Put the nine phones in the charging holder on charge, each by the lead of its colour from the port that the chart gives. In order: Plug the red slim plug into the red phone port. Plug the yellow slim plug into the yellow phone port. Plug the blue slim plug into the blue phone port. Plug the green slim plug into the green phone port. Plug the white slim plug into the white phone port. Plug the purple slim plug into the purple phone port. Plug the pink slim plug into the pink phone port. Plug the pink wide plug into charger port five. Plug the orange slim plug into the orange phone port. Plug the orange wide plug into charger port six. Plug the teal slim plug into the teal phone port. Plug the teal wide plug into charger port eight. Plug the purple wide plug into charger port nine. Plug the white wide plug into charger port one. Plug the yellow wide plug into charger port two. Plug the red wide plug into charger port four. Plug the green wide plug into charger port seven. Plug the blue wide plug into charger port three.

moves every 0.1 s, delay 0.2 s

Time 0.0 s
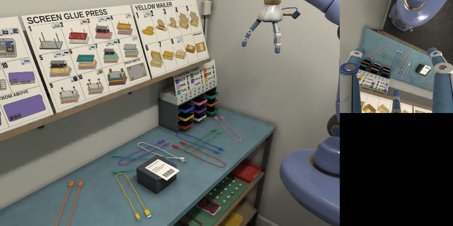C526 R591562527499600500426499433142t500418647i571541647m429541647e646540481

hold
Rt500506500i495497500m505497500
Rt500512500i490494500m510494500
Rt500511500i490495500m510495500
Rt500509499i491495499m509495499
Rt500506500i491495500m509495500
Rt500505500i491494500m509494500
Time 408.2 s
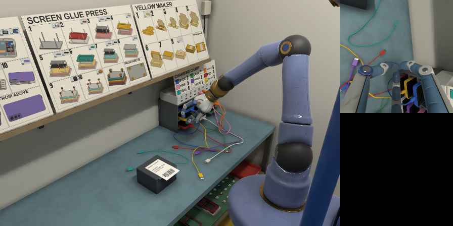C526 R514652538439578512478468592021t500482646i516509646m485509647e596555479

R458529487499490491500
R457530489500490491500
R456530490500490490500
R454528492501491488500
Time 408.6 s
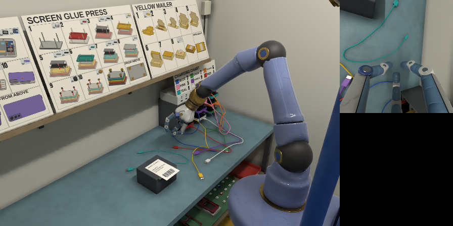C526 R495666531448586501459474588021t500482646i516509646m485509647e578563488

R452524495502493487500
R455518499502495486500
R461513503502497486500
R470508503502499489500
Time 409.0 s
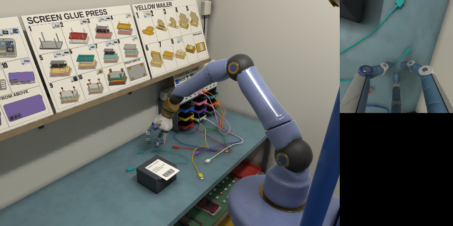C526 R475677529467594496445484582021t500482646i516509646m485509647e553577489

R479505502502500492500
R489502501
R497501501501500499500
hold
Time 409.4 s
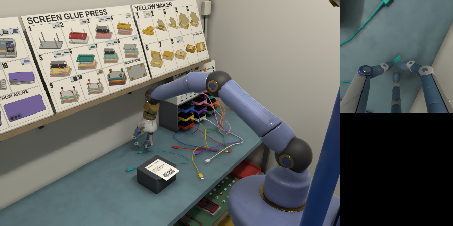C526 R466680529479598497442490581021t500482646i516509646m485509647e541588487

hold
hold
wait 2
R497501497501496496500
R493503495501491491500
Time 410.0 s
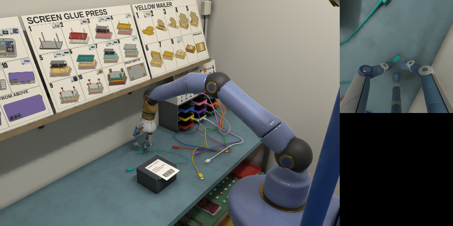C526 R466680530479598498442489581021t500482646i516509646m485509647e541588487

R491505495502489489500
R493506495503490489500
R496505496503494490500
R498505498502498492500
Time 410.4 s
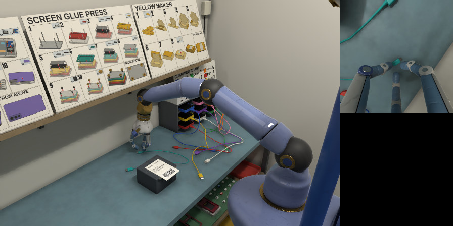C526 R463682527495600499430497571021t500482646i516509646m485509647e533599485

R499505500501500495500
R499505500501501497500
R500505500
R501504500
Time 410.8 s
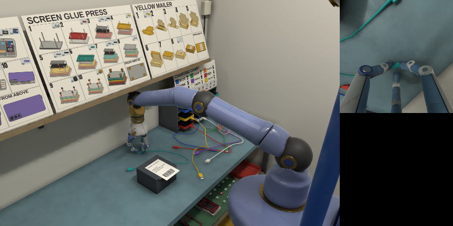C526 R463684527503600500428502570021t500482646i516509646m485509647e529607483

R501503500i499499500
hold
R500501500
hold
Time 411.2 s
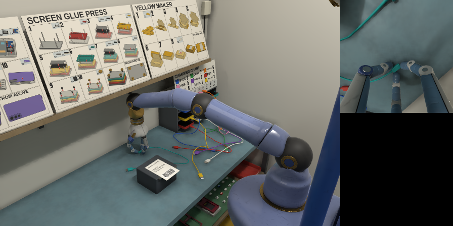C526 R463685527503600501429502570020t500482646i516509646m485509647e529607483

hold
R500502500i500500501
R500503500
Rm499501499
hold
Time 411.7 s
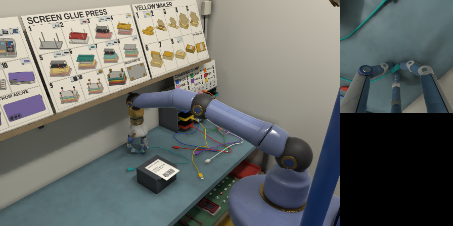C526 R463685527503600501429502570020t500482646i515508646m485508647e528608483

hold
Ri501501501
hold
hold
Rm501500501
Ri502502502
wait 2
Rt500502501i499500501m503498500
Rt500504501i496498501m505497500
R501503500500500501500t500505500i496498500
R502503501498499505500t500500499i495497500m504497500
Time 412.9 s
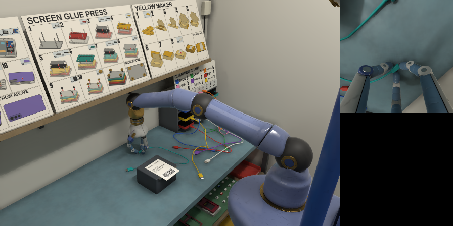C526 R463685527503600501429501570017t500483647i514508647m487508647e528607483

R503502501496499510500t500502499i499499499m502499499
R504502501495500517500m501499499
R505502500493500523500m499500499
R505503500492500525500m500499499
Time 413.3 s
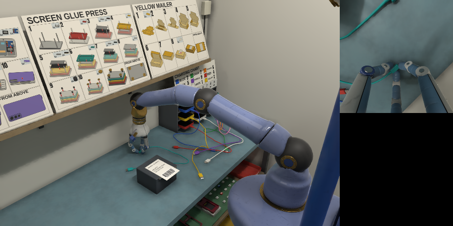C526 R463685527491600497428496570013t500484647i513507647m489507647e536596486

R504503500492500525500
R504504500492500526500
R504504500492499526500
R503505500492499526500
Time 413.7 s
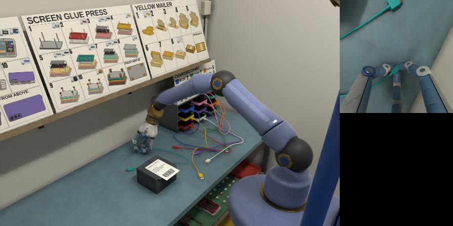C526 R464685527456589487434477571012t500488646i512507646m488509646e554588499

R503504500492500525500t500498501i499500500
R503504501493500523500
R502503501495500520500
R501502501496500516500
